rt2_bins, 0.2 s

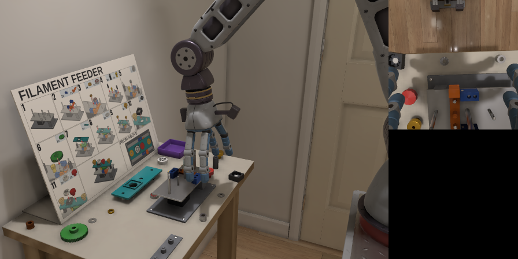R 705 41 95, -18 0 -98, 1 100 0, 126, tips 18 -74 147, 18 73 147, -18 73 147, -18 -73 147. Base. Camera 396 762 495, 41 -83 -37, -90 -44 -1

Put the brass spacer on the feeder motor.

0 129 128 131 128 128 127 0 128 131 128 128 127 128 128 127 128 128 129 128 128 128 128
